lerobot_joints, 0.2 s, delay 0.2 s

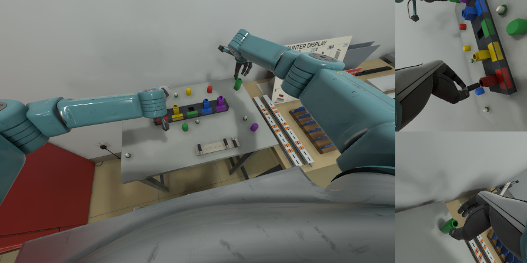R joints 80 27 -80 44 41 -77 88, 666 -386 92, 0 0 -100, 45 -89 0, 44, tips 15 17 124, 21 76 125, 4 77 125. L joints 82 19 -98 102 19 -81 33, 556 61 130, 49 53 -70, -70 71 5, 2, tips 15 -34 124, 16 -57 125, 7 -45 63. Torso joints 313. Base. Camera 131 -16 551, 48 -12 -87, -25 -97 0
{"right_j1.pos": 80.4, "right_j2.pos": 27.0, "right_j3.pos": -79.9, "right_j4.pos": 44.1, "right_j5.pos": 40.6, "right_j6.pos": -76.9, "right_j7.pos": 87.6, "right_grip.pos": 46, "right_thumb_x.pos": 15.2, "right_thumb_y.pos": 17.3, "right_thumb_z.pos": 124.2, "right_index_x.pos": 21.1, "right_index_y.pos": 75.7, "right_index_z.pos": 125.0, "right_middle_x.pos": 3.7, "right_middle_y.pos": 76.6, "right_middle_z.pos": 125.3, "left_j1.pos": 82.3, "left_j2.pos": 18.8, "left_j3.pos": -97.9, "left_j4.pos": 102.2, "left_j5.pos": 18.5, "left_j6.pos": -80.7, "left_j7.pos": 32.6, "left_grip.pos": 2, "left_thumb_x.pos": 15.0, "left_thumb_y.pos": -34.2, "left_thumb_z.pos": 124.0, "left_index_x.pos": 15.9, "left_index_y.pos": -57.4, "left_index_z.pos": 124.9, "left_middle_x.pos": 6.6, "left_middle_y.pos": -45.4, "left_middle_z.pos": 63.2, "t1.pos": 312.7, "forward.pos": 0.0, "left.pos": 0.0, "turn_left.pos": 0.0}

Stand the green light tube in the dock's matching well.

{"right_j1.pos": 79.8, "right_j2.pos": 25.6, "right_j3.pos": -80.0, "right_j4.pos": 41.7, "right_j5.pos": 40.2, "right_j6.pos": -76.7, "right_j7.pos": 88.3, "right_grip.pos": 43, "right_thumb_x.pos": 15.3, "right_thumb_y.pos": 19.8, "right_thumb_z.pos": 124.2, "right_index_x.pos": 21.1, "right_index_y.pos": 73.8, "right_index_z.pos": 125.0, "right_middle_x.pos": 3.7, "right_middle_y.pos": 74.1, "right_middle_z.pos": 125.2, "left_j1.pos": 82.0, "left_j2.pos": 19.0, "left_j3.pos": -97.8, "left_j4.pos": 102.3, "left_j5.pos": 18.1, "left_j6.pos": -80.4, "left_j7.pos": 33.1, "left_grip.pos": 0, "left_thumb_x.pos": 16.0, "left_thumb_y.pos": -41.1, "left_thumb_z.pos": 121.9, "left_index_x.pos": 16.4, "left_index_y.pos": -51.1, "left_index_z.pos": 123.0, "left_middle_x.pos": 6.6, "left_middle_y.pos": -45.4, "left_middle_z.pos": 63.4, "t1.pos": 312.7, "forward.pos": 0.0, "left.pos": 0.0, "turn_left.pos": 0.0}
